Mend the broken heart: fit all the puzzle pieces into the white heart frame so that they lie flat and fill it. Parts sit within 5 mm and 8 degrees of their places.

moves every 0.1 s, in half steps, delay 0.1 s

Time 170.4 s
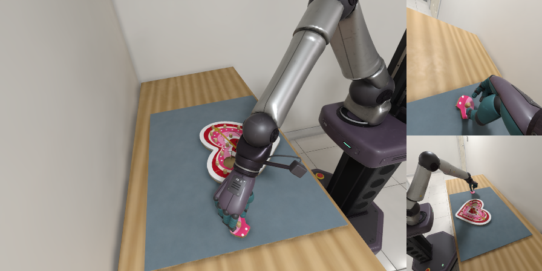C540 R507626318500600500437500422014t515526624i515568626m507543574r490540566l479539560e572526397

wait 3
R502498504
hold
hold
R501498503
hold
hold
R501512503t500505500i500495500
R502526504
R503528502t500505500i500495500
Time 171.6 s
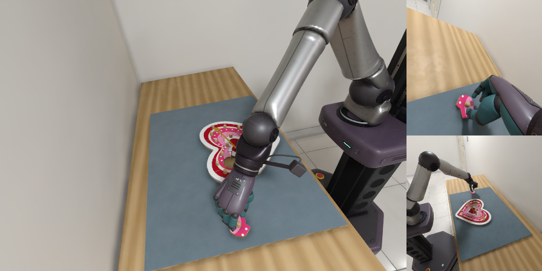C540 R507627318500600500437500422013t515527624i515567626m507543574r490540566l479539560e571526397

R502516501t500504500i500494500
Rt500504500i500494500
Rt500504500i501494500
Rt500504500i501494500
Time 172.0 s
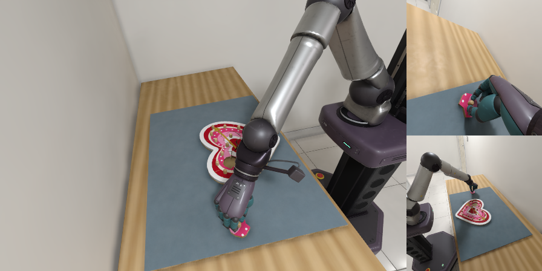C540 R507631318500600500437500422003t515533624i516560626m507543574r490540566l479539560e570528396

R501496503t500502499i500496499
R501488503t501507498i501492497m500500497r500500498l500500498
R502474504500502500500r500500497l501500497
R501452513500510500500t501510497i502492497m500500497
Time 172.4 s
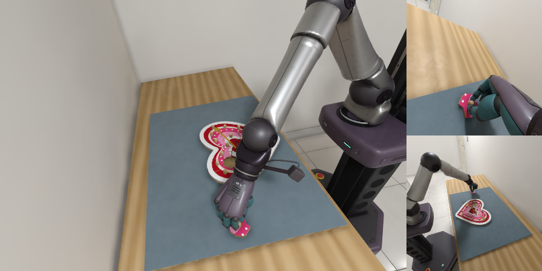C540 R507630318500600500437500422002t515534625i516557626m507543573r490541565l479539559e570527396

R503438528500522500500m500500497r500500497l501501497
R503448554499542497500t501509498i501492498m500500497r500500497
R503470580499562494500m500500497l500500498
R504488595497576493500m500500497r500500497l500500498
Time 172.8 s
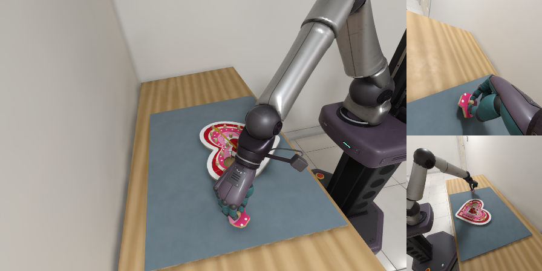C540 R507622323500600500428500430001t515535624i516557626m507544569r491541561l479540555e578522396

R502494601497582493500
R502496601499584494500m500500497r499501498l500501498
R503496604502584494500
R504498602503582492500
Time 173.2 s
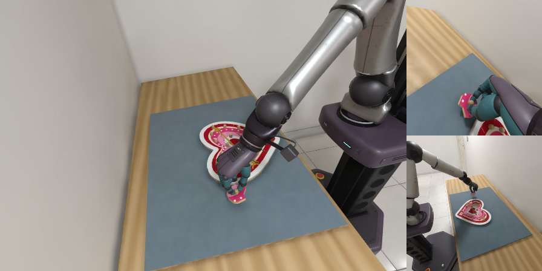C540 R508620339504600497404503471001t515535625i516557626m507544566r490541559l479540553e592515388

R503498604503582492500m500501499r500501499l500501499e528498471
R501500603504582490500e513502475
R502500601504582490500
R502500594504576490500
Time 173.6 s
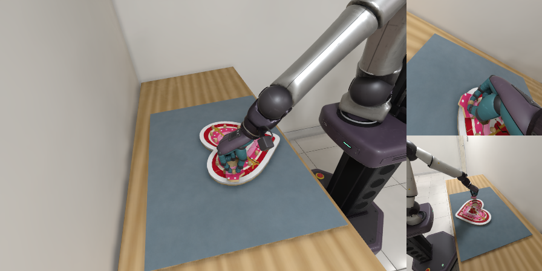C540 R508620357507600494403508521001t515535625i516557626m507544564r490542558l478541552e599515382

R504504583505566492500
R503512563504548493500
R502520542503532495500
R500522522502518497500
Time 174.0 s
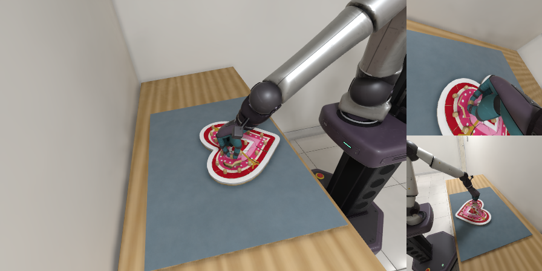C540 R508621371510599493420512558001t515535625i516557626m507545564r490542557l478542552e598516379

R502520511501508498500
hold
hold
R502500501
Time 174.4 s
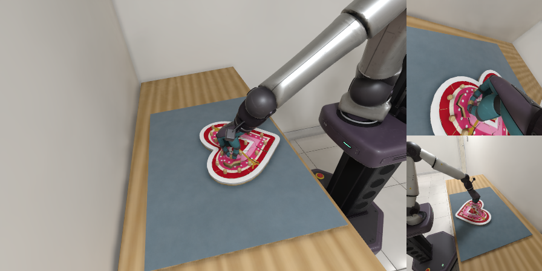C540 R508625374510599493425513565001t515535625i516557626m507545564r490542557l478542552e596518376

hold
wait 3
R501502503499496502500
R502504501498494503500
R502506501498494503500
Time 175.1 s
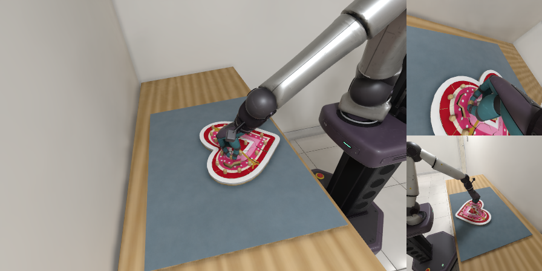C540 R508625374510599493424512564001t515535625i516557626m507545564r490542557l478542552e596518376

R502506501
R501506503
R501508503
R498506503
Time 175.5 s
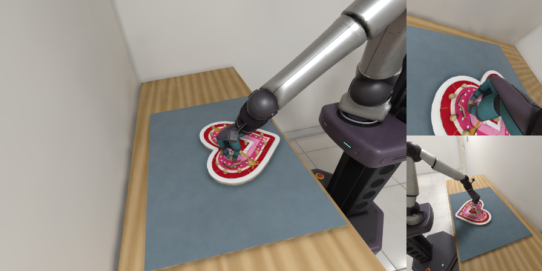C540 R508627374509599492422512562001t515535625i516557626m507545564r490542557l478542552e596518376

R497504505
R497500505
hold
R502502501503500507500
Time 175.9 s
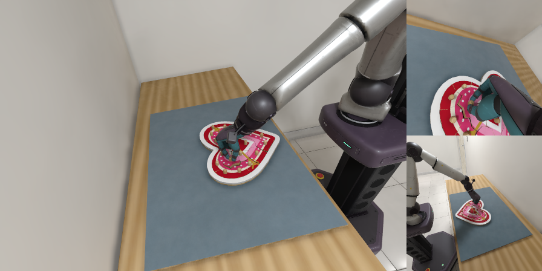C540 R507627374509599492422512562001t515534625i516557626m507545564r490542557l478542552e595518376

R506504499509500513500
R508506495513500517500
R508506495513500517500
R507506497509500513500
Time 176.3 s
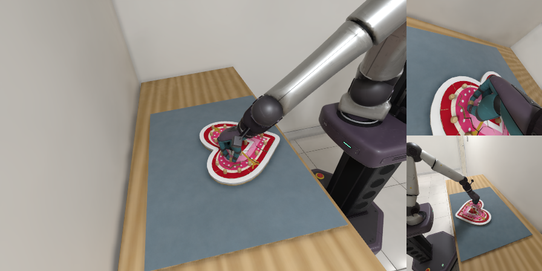C540 R508628374502600497422503562002t515534625i516557626m507545564r490542557l478542552e597519372

hold
R503502502
hold
hold
R502500501
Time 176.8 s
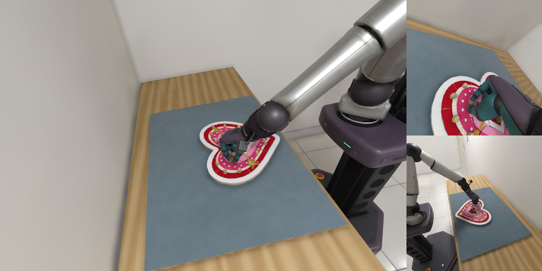C540 R508629373498600500422498562001t515534625i516557626m507545564r490542557l478542552e599520368

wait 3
R502498501t501506498i501494498
Rt500502499i500498499
R502496501t500499500i500501500
R501492503t500497500i500503500
R501484503t500495500i499505500
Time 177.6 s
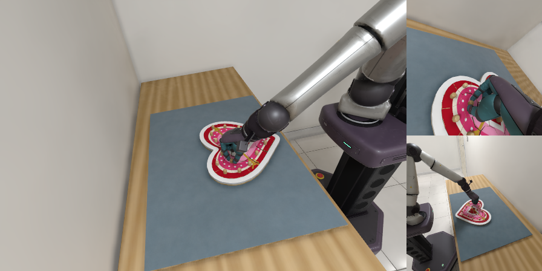C540 R508629373498600500422499562003t515533625i516558626m507545564r490542557l478542552e599520368

R501472503t500484500i499517499m500501503r500499504l500500502
R502450501t500487500m500501504l501498505
R504434500i500510499m500499507
R517438496500508500500t500498500m499499505r500500502l500499502
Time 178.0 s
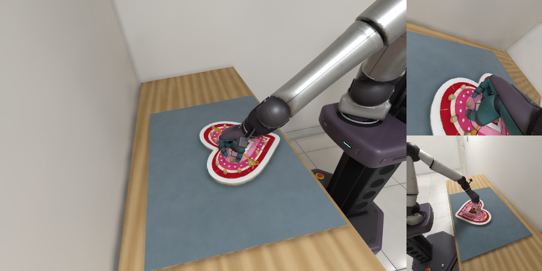C540 R508625373498600500422499563023t515521625i515572626m507545567r490541560l478541554e601518371

R537452490500518500500m499499505r500500502l500500502
R573456475500538500500r500500502
R606446463498556499500m500500502r500500502
R628436456498570499500r500500502l500500502
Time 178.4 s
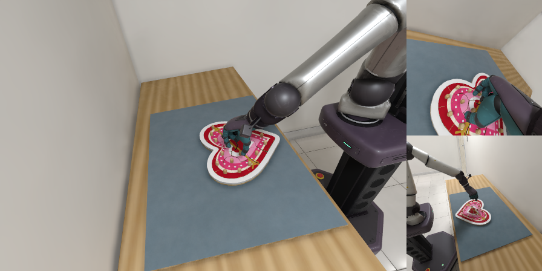C540 R514615371498600500429499570026t515519625i515575625m506544573r490541563l478540557e608515375

R633434454499574497500m500500501r500500502
R624440458500568496500
R610446461500560496500r500499501l501499501
R584460473499546497500
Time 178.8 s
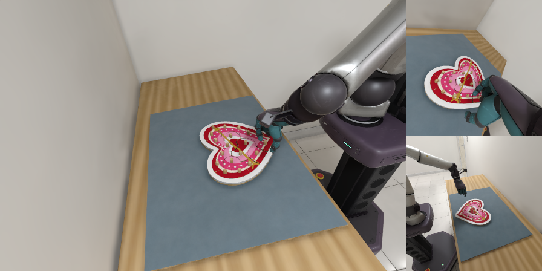C540 R536604364498600500463500593025t515519625i515575625m506544574r490541565l478540559e618512378

R557472482499530497500
R530486493499516497500
hold
R504498500
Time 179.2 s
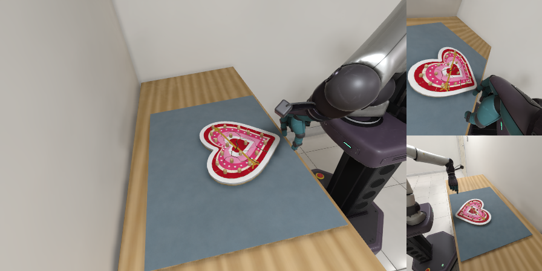C540 R548599360499600500484500599025t515519625i515575625m506544574r490540566l479539560e620511380

hold
hold
hold
hold
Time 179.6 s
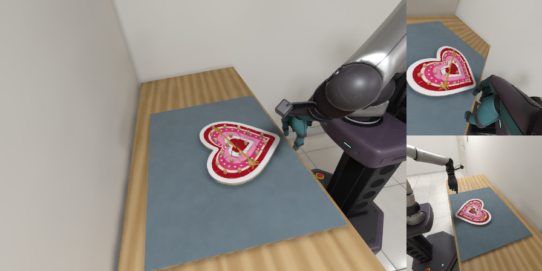C540 R548598359500600500485500599025t515519625i515575625m506544574r490540566l479539560e620511380

hold
hold
hold
hold
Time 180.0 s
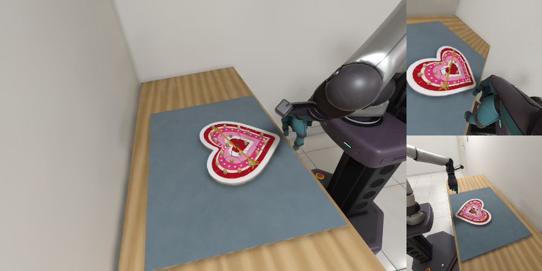C540 R548599359500600500485500599025t515519625i515575625m506544574r490540566l479539560e620511380

done
